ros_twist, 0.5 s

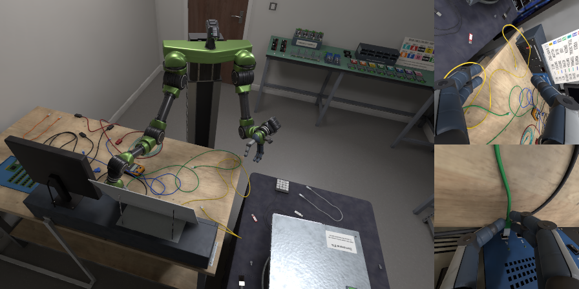R 678 -571 888, 30 25 -92, 4 96 27, 5, tips 0 -10 144, 12 13 146, -12 13 147. L 644 136 1099, 61 -47 -63, 11 -74 66, 84, tips 0 51 145, 12 -50 147, -12 -50 147. Base. Camera 1496 -328 2107, -68 21 -70, 21 97 8

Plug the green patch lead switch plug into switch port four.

right_twist: {linear: {x: -0.001, y: -0.002, z: 0.000}, angular: {x: -0.01, y: -0.01, z: 0.01}}
right_gripper: {position: 0.000}
right_thumb: {thumb_x: 0.000, thumb_y: 0.000, thumb_z: 0.000}
right_index: {index_x: 0.000, index_y: 0.000, index_z: 0.000}
right_middle: {middle_x: 0.000, middle_y: 0.000, middle_z: 0.000}
left_twist: {linear: {x: 0.000, y: 0.000, z: 0.000}, angular: {x: 0.00, y: 0.00, z: 0.00}}
left_gripper: {position: 0.084}
left_thumb: {thumb_x: 0.000, thumb_y: 0.000, thumb_z: 0.000}
left_index: {index_x: 0.000, index_y: 0.000, index_z: 0.000}
left_middle: {middle_x: 0.000, middle_y: 0.000, middle_z: 0.000}
cmd_vel: {linear: {x: 0.000, y: 0.000}, angular: {z: 0.000}}
